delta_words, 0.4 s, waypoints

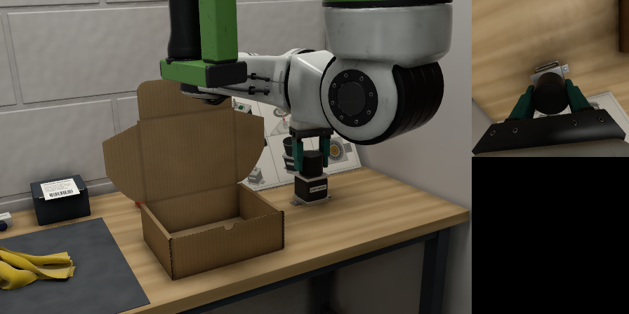R 169 391 1137, 0 100 0, -95 0 -30, 57. Base. Camera 489, -1 31 95, 100 4 0

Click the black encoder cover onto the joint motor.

R right 1 down 13 tipaway 0 close 12 B500500500
